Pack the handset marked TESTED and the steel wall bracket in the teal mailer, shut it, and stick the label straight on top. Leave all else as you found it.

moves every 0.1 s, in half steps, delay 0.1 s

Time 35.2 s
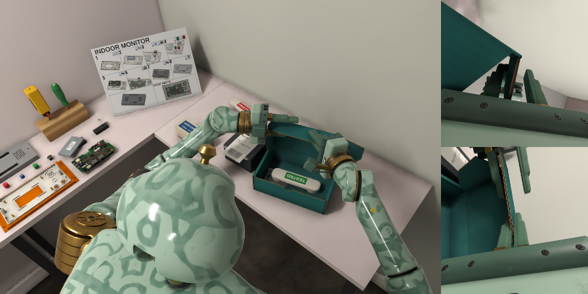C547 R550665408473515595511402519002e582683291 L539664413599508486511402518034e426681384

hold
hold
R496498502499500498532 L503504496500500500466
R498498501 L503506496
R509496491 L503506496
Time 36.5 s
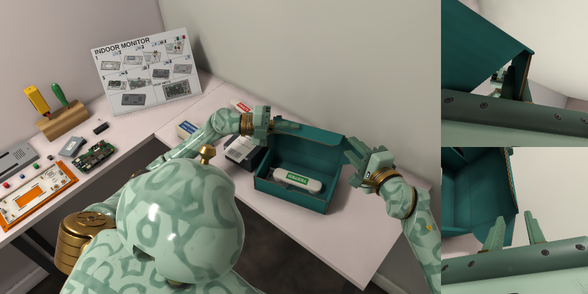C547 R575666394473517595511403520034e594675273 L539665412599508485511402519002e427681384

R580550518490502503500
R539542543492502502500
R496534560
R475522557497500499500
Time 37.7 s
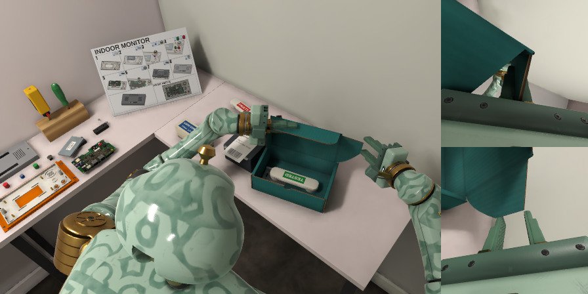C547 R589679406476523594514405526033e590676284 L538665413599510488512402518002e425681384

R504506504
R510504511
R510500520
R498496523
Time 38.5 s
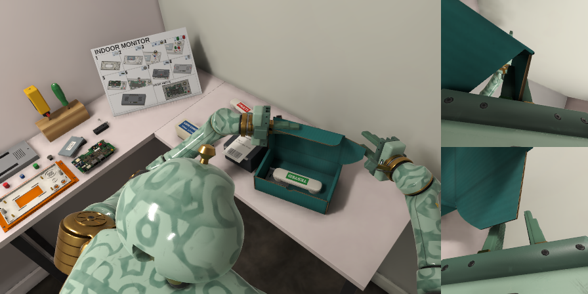C547 R590680412474523594515405527034e587675291 L539665412599509486511402519002e427681384

hold
R482498478
R467496456
R458500438498500501500
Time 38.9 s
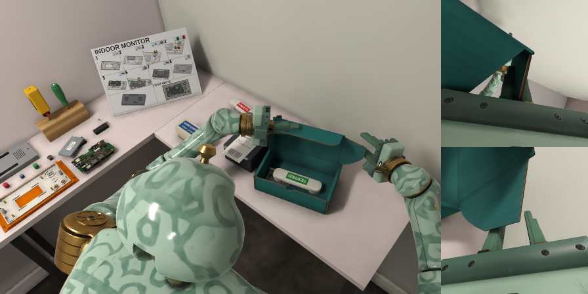C547 R587680410474523594514405527034e588675289 L539665412599509485511402519002e427681384

R453506436497500504500
R444510445496500504500
R433510459493498504500 L500498500
R426508476489498505500 L494504487512496492500
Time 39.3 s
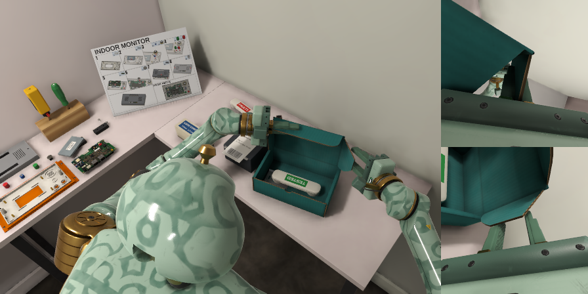C547 R575681397475526593516406530034e592677275 L539665412598509484512403519002e427681384

R426510490487500509500 L488512477521496488500
R447508493487500509500 L486516471522498487500
R472510489487498506500 L488516475522500489500
R487514487487498506500 L489518474522500489500
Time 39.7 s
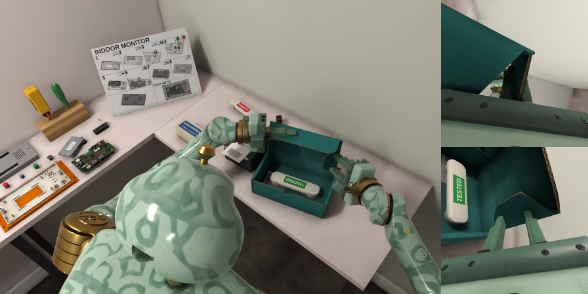C547 R565683395474532591521410538034e591679275 L536667407599503486504400505002e424686381

R492516488487498506500 L489520474520500490500
R493516490489498505500 L489522474518500491500
R494516492489500505500 L490526476516500492500
R496518491487500506500 L490528476516502492500
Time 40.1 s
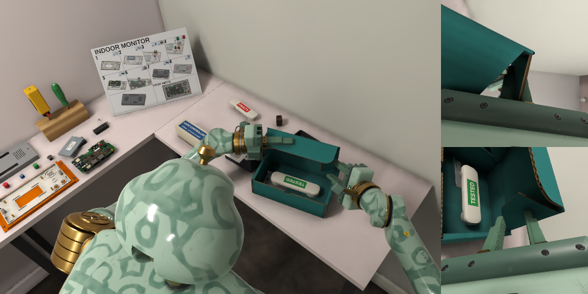C547 R563686392471537588524414544034e592678274 L534669402599497487495401490002e420691376

R497516490487500506500 L490530476514502493500
R511504490 L489538472511502495500
R527488491496500502500 L484542468505504497500
R539466503492502502500 L483542466502504499500
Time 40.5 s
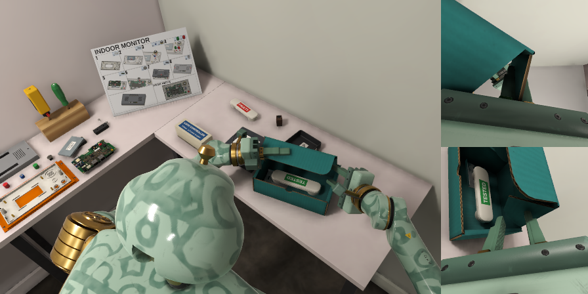C547 R564688389470542586527418550034e592677273 L531675397599492487489403478002e418697370

R541454520484504503500 L486536467
R519460542473506504500 L491528478
R490470556468506507500 L494520487
R460486560466508508500 L496512493
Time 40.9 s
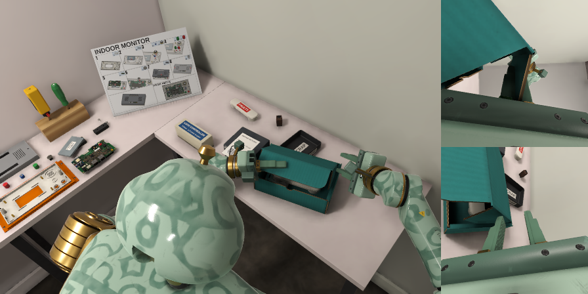C547 R569680395470553580531427560034e595669279 L528681392599492486489403478002e414701364

R441500556467508505500
R431506554467508505500
R430510552468508507500
R434512543470508506500
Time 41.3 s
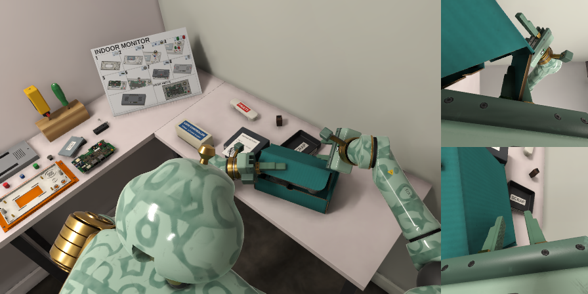C547 R556680407470569566539446575034e589661301 L528682391599492486489403478002e414701364

R443516530476506505500
R462518510486504503500
R479520493
R490510489
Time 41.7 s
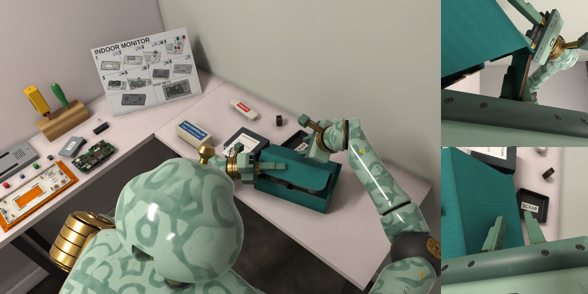C547 R546684412470578556543459580034e580656314 L528682391599492486489403478002e414701364

hold
R498502496
hold
L500500500500500500540
R498504496 L500500500500500500540
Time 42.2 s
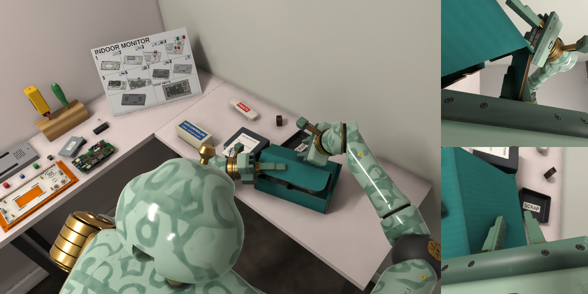C547 R545685412470577556543458580034e580657313 L528682391599492485489403478002e414701364

R497506495 L499498498500500500540
R497506495 L494488487503502501540
L489482474505504502540
L486488462516508505525
